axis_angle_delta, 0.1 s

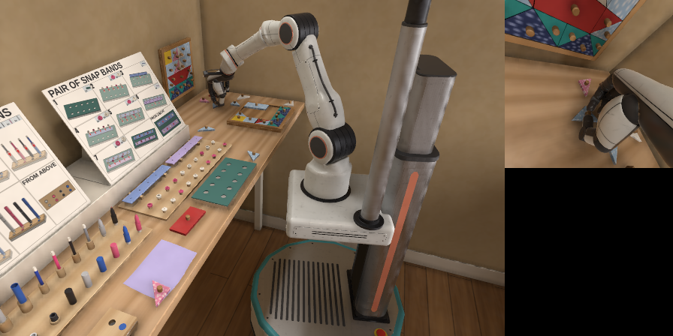R 547 -524 5, 3 -4 -100, 57 -82 5, 0, tips 24 50 154, 26 81 156, 9 62 103, -14 58 92, -30 56 83. Base. Camera 192 991 640, 10 -84 -54, -99 -12 0

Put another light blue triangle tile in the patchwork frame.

position: -0.1 0.0 1.2; rotation: 0.04 0.34 -0.94 0.2; gripper: 0.0; thumb: 0.0 0.2 0.0; index: 0.0 -0.2 0.0; middle: 0.0 0.0 -0.3; ring: 0.0 0.0 -0.3; little: 0.0 0.0 -0.2
